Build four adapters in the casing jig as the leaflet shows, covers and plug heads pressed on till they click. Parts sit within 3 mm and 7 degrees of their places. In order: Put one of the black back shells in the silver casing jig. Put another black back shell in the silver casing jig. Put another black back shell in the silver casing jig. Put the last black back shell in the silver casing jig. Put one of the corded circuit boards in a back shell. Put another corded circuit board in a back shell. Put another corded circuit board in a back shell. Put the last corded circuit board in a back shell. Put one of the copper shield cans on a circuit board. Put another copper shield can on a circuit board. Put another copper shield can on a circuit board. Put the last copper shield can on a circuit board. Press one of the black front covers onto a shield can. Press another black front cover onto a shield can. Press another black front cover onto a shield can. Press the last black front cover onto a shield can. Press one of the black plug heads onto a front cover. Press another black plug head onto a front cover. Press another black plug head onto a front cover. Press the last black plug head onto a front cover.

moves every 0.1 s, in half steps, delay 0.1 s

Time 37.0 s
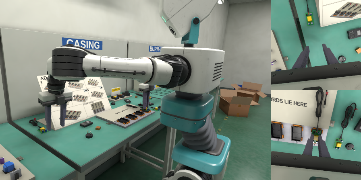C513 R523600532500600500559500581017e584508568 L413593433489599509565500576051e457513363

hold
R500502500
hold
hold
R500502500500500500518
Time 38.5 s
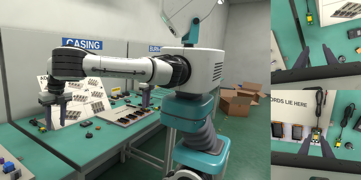C513 R524597532500600500559500581035e586507569 L413593433489599509565500576051e457513363

R557488548
R570500557e598508504
R571504559e600512498
R560508548e579516494
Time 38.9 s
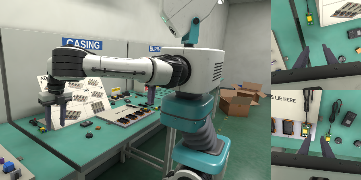C513 R535593541500600500559500581035e602507570 L413593433489599509565500576051e457513363

R541516532501500499500
R521514518
R509508508
hold
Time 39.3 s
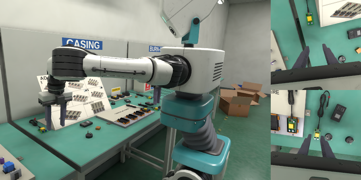C513 R544595549500600500559500581035e615511568 L413593433489599509565500576051e457513363

hold
hold
R500512503
R501526504
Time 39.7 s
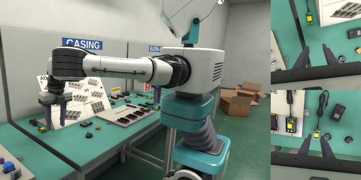C513 R545596549500600500559500581035e615511568 L413593433489599509565500576051e457513363

R500532503
R499530501
R500526500
R500522500
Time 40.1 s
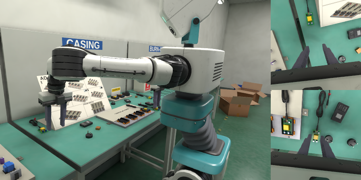C513 R545603550500600500559500581035e614512569 L413593433489599509565500576051e457513363

R500512500
hold
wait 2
R500500500500500500478
hold
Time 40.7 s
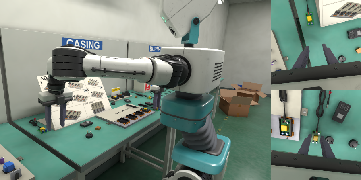C513 R545605550500600500559500581035e613513569 L413593433489599509565500576051e457513363

hold
hold
hold
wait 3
R500490500
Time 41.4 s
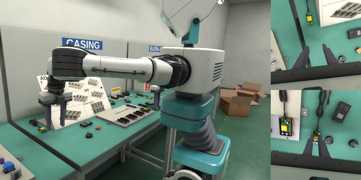C513 R545605550500600500559500581017e613513569 L413593433489599509565500576051e457513363

R500470500
R500440500
R500408500e520474494
R500390500e516466493
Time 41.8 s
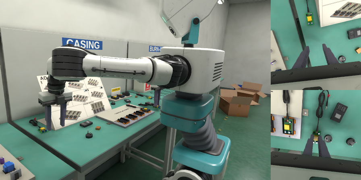C513 R545598550500600500559500581017e615512569 L413593433489599509565500576051e457513363

R500384500e510466493
R493394496e499468496
R483412492e479468499
R466440486e459466502
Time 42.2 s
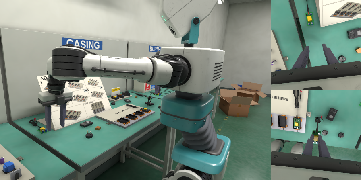C513 R544574550500600500559500581017e618505567 L413593433489599509565500576051e457513363

R446472478e438466503
R423494469
R404500461
R389500456
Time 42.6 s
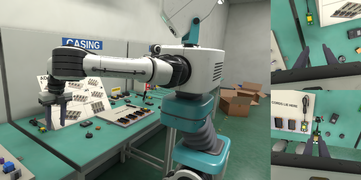C513 R533566545501600500559499581017e604498568 L413593433489599509565500576051e457513364

R384500453
R388502454e387482470
R399500460
R418500467
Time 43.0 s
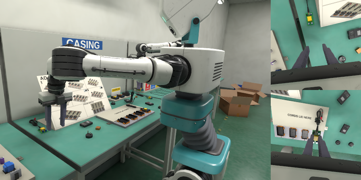C513 R509566535501600500559499581017e578493563 L413593433489599509565500576051e457513364

R438500475
R462506482
R489516486
R513532482
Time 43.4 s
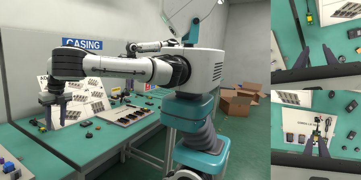C513 R495567529501600500559500581017e564493557 L413593433489599509565500576051e457513364

R531552474
R544566470
R549572467
R548574466
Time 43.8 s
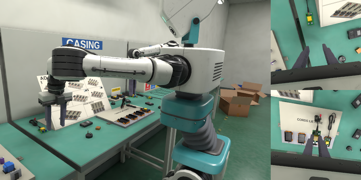C513 R501577524500600500559500581017e565496559 L413593433489599509565500576051e457513363

R544570467e500520506
R537554474
R524534481
R513520490
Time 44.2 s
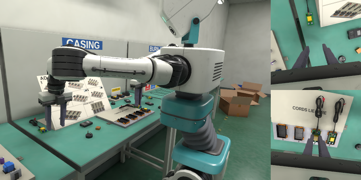C513 R510591517500600500559500581017e566501561 L413593433489599509565500576051e457513363

hold
hold
R500498500
hold
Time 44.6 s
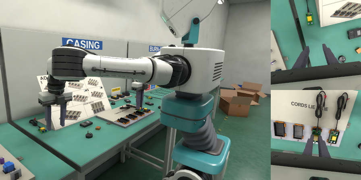C513 R512594515500600500559500581017e566502561 L413593433489599509565500576051e457513363

hold
hold
R500512503500502500500
R500524503
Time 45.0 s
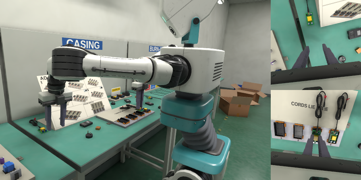C513 R512594515500600500559500581017e566502561 L413593433489599509565500576051e457513363

R501522501
R500512500
R500508500
R500510500
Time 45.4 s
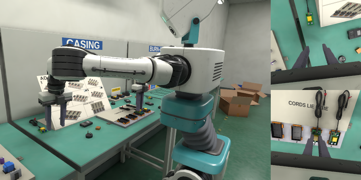C513 R512598516500600500559500580017e565504561 L413593433489599509565500576051e457513363

R500514500
R500514500
R500508500
hold
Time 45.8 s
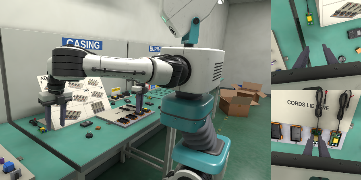C513 R512601516500600500559500580017e565505561 L413593433489599509565500576051e457513363

hold
R500502500500500500518
hold
hold
hold
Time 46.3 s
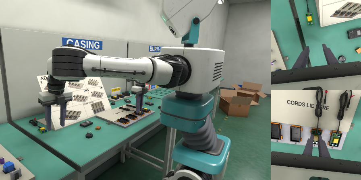C513 R512601516500600500559500580027e565505561 L413593433489599509565500576051e457513363

hold
hold
R500490500 L504492496
R500472500 L511478489499500499500
R506462508 L525468477496500496500
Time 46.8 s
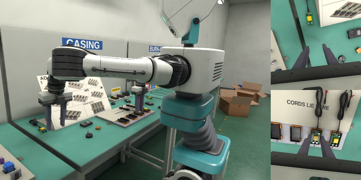C513 R512600516500600500559500580035e565505561 L413593433489599509565500576051e458513363

R516464524500502500500 L544464461494500492500
R529476551 L555474450491500489500
R546490576500504500500e582494528 L558488447491500489500
R559498597e603500529 L551498457491500492500
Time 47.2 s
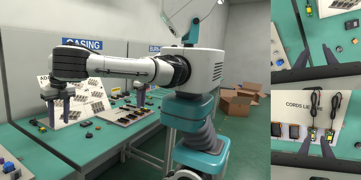C513 R515593521500600500560500580035e572502564 L422586425494600505565500576051e461512356

R563500607500504500500e613512525 L535500470493500493500
R566502610501506499500e610516516 L518500484
R566502613501506499500e603518506
R564500611501504499500e599518499 L501500499
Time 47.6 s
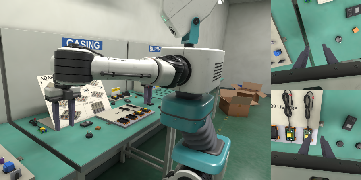C513 R529593544500600500563501578035e596504569 L430586418499600500565500576051e464513351

R566500610501504499500e588522494
R564500611501506499500e578520490
R566500613e569520487
R564500611501504499500e555518487
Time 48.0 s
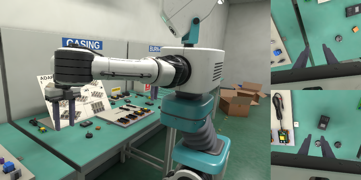C513 R543593568500600500566501575035e616509568 L430586418499600500565500576051e464513351

R566500610501506499500e542514488
R563500607e528510491
R559500600501504499500
R547500580
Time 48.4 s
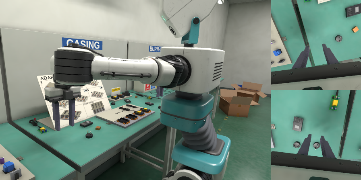C513 R557593592500600499568501573035e626512565 L430585418499600500565500576051e464512351

R529500554503502500500
R514500528503502500500
R506500511
hold
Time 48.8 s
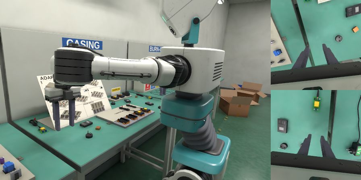C513 R565593605500600500570501572035e627513565 L430586418499600500565500576051e464513351

hold
hold
hold
B501500500
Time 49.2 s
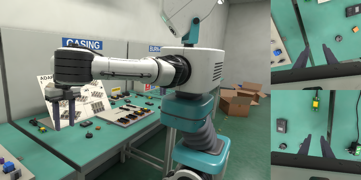C513 R565593605500600500570500571035e627513565 L430586418499600500565500576051e464513351

B509500500
B524500500
B539500500
B550500500
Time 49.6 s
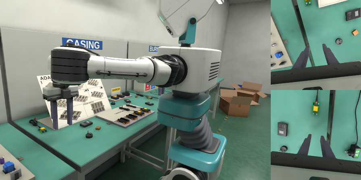C513 R560593609500600500570500571035e624513568 L425585422499600500565500576051e461513354

B552500500
B547500500
B536500500
R501498499 B520500500
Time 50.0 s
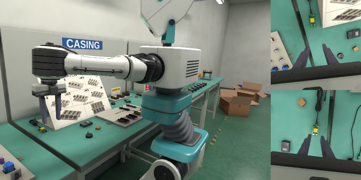C513 R542593622500600500570500571035e606513580 L407586435500600500565500576051e443512367

L501498499500500500500
L503498497
hold
hold
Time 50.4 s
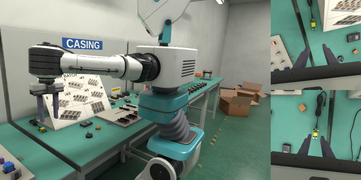C513 R540593623500600500570500571035e602513583 L405585436500600500565500576051e439512370

hold
hold
R499518499500498500500
R497538500500496500500
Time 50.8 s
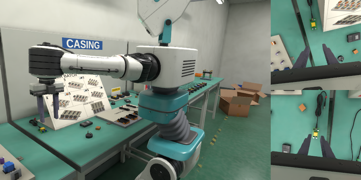C513 R540593623500600500570500572035e602513583 L405586436500600500565500576051e439512370

R497546500
R497542500
R500532500
R501522501
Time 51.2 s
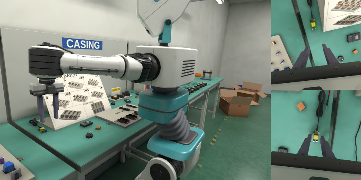C513 R539603623500600500569500573035e600514584 L405586436500600500565500576051e439512370

R500512500
R500504500
hold
hold
R500500500500500500477 L500500500500500500479
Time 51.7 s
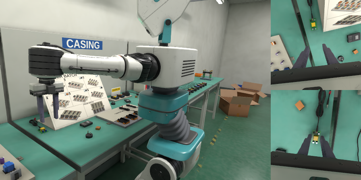C513 R539605623500600500569500573035e600515584 L405586436500600500565500576051e439512370

hold
hold
hold
hold
hold
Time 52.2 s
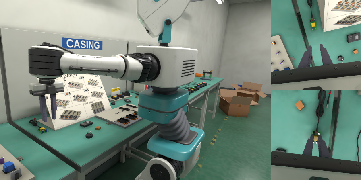C513 R539605623500600500569500573017e600515584 L405586436500600500565500576030e439512370

R500496500 L499500501
R500480500 L492500509501500501500
R500456500 L482502516503500503500
R500424500 L465508530506500506500
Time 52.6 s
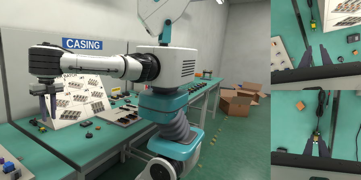C513 R539602623500600500569500573017e600515584 L404586438499600501565500576030e439512370

R500398500 L449518546507500510500
R499388499 L441532554509500511500
R499388499 L444542551510500510500
R494402489e496474499 L458536537509500508500
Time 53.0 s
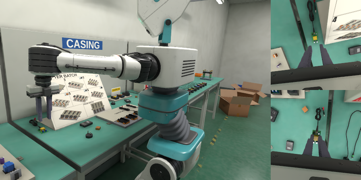C513 R539580623499600500569500573017e603512583 L393591447493600506565500576030e435513377

R489422477499498499500 L473524521504500507500
R478454459 L487512510
R468484441500496500500
R458498420
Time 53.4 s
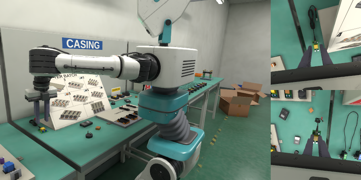C513 R536566616500600500568500573017e602508583 L388596452489599509565500576030e432514382

R451500404499498501500
R444500394497496500500
R440502387e466478509
R438500383499496501500e456466507
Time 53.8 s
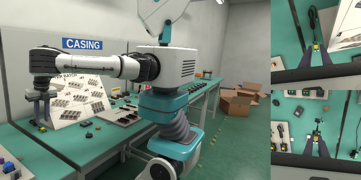C513 R525566595500600500566499575017e600507584 L388595452489599509565500576030e432514382

R441500383
R440500384499498501500
R437500384497496500500
R438500383
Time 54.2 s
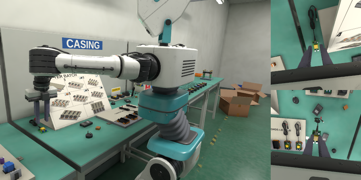C513 R512566570500600501564499577017e587500585 L388595452489599509565500576030e432514382

R438500383499498501500e402462491
R438500383499496501500e398456481
R437498384499496501500
R437498384
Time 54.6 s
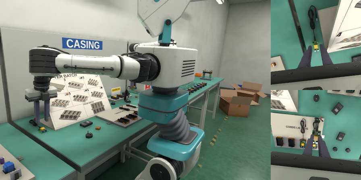C513 R499566545501600501562499578017e566491583 L388595452489599509565500576030e432514382

R440500387499498501500
R444500400497496503500
R453500414497496503500
R463500432e442488459
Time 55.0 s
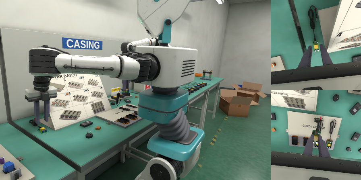C513 R487566522500600500560499580017e542486574 L388595452489599509565500576030e432514382

R474502452499498501500e457490466
R491510466
R508524474
R527544476
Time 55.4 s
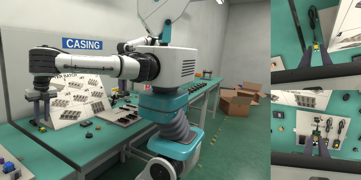C513 R483568512500600500559500581017e532484567 L388595452489599509565500576030e432514382

R539560471
R546570467
R548572466
R545570466
